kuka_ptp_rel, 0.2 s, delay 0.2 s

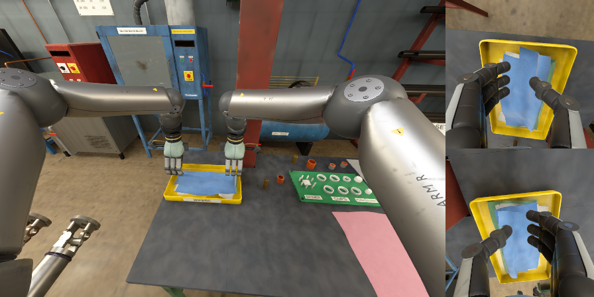R joints 115 -3 -122 67 -70 38 -22, 596 9 100, -5 0 -100, -100 -2 5, 22, tips 0 -21 145, 23 19 147, 0 19 146, -23 19 147. L joints 118 28 -128 84 -75 30 -39, 584 249 93, -9 3 -100, 100 2 -9, 30, tips 0 24 145, 23 -23 147, 0 -23 147, -23 -23 146. Torso joints 651. Base. Head 6 37. Camera 142 10 559, 79 8 -61, 10 -100 0

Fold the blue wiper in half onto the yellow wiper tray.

R: PTP_REL {A1 1.44, A2 3.57, A3 2.07, A4 6.84, A5 -0.45, A6 -2.17, A7 3.06}
R: GRIP(22.7)
L: PTP_REL {A1 -0.36, A2 -6.55, A3 -6.87, A4 -3.29, A5 -1.08, A6 6.16, A7 -3.66}
L: GRIP(63.4)
L: SET_thumb({thumb_x 0.0, thumb_y 6.4, thumb_z 0.1})
L: SET_index({index_x 0.0, index_y -7.0, index_z 0.1})
L: SET_middle({middle_x 0.0, middle_y -7.2, middle_z 0.1})
L: SET_ring({ring_x 0.0, ring_y -6.8, ring_z 0.1})
SET_torso({t1 -1.2})
